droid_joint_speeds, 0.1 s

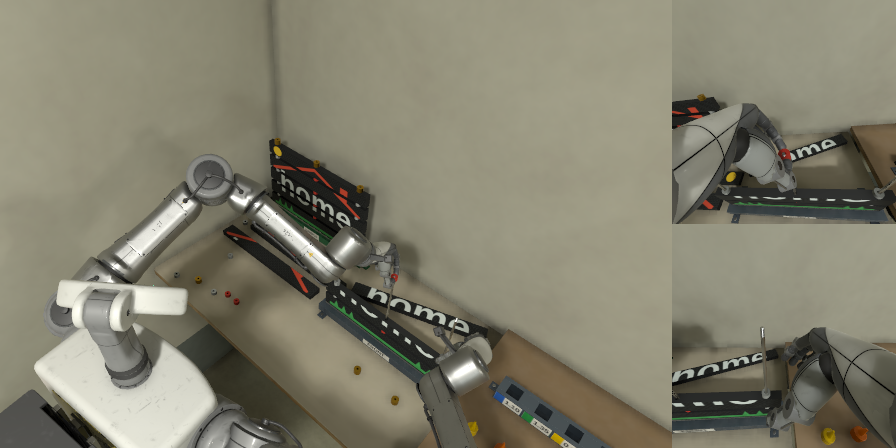R joints 32 98 -44 125 52 -39 99, 608 -426 245, 23 44 -87, 88 -47 0, 81, tips 11 3 134, 25 100 135, 6 101 135, -11 101 131. L joints 116 21 -101 95 66 -56 133, 665 -213 316, 9 -40 -91, -98 -21 0, 5, tips 17 -36 122, 18 -66 124, 7 -47 73, -11 -45 65. Torso joints 702. Base. Camera -131 -519 1270, 62 39 -68, 56 -83 4

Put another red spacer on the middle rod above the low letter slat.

[0.21, 0.47, 0.18, 0.15, 0.74, -0.01, -0.29, 0.38, 0.000, 0.000, 0.000, 0.000, -0.016, 0.001, 0.000, -0.029, 0.000, 0.000, -0.035, 0.000, -0.13, -0.05, -0.05, 0.00, -0.17, 0.01, 0.10, 1.00, 0.000, 0.000, 0.000, 0.000, 0.000, 0.000, 0.000, 0.000, 0.000, 0.000, 0.000, 0.009, -0.002, 0.000, 0.000, 0.00]
